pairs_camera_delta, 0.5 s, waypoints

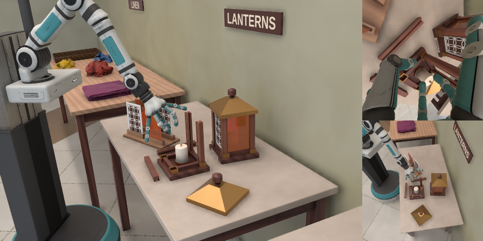R -48 26 1574, 61 78 14, 27 -3 -96, 52, tips 0 -34 147, 112 -37 129, 20 28 147, -20 28 147, -113 -37 129. Base. Camera 730, -7 -93 -36

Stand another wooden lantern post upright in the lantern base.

position x=-17 y=+75 z=+69 rotation rx=+17.1 ry=-16.0 rz=+24.1 grip=-1 index index_x=+0 index_y=+0 index_z=+0 middle middle_x=+1 middle_y=+0 middle_z=+0 ring ring_x=+0 ring_y=+0 ring_z=-1 little little_x=+0 little_y=+0 little_z=+0 | base forward=+0 left=+0 turn_left=+0.0
